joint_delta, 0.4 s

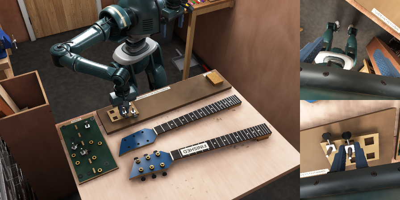R joints 72 89 -74 112 -91 88 -139, 357 -442 1021, 0 0 -100, -32 -95 0, 19. L joints 117 5 -75 100 -60 101 -79, 284 -52 1245, 0 0 -100, 0 -100 0, 110. Torso joints 466. Base. Camera 1083 -1002 2036, -49 49 -72, 71 71 0

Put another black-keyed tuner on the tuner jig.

R494499496499496491500494 B500500500
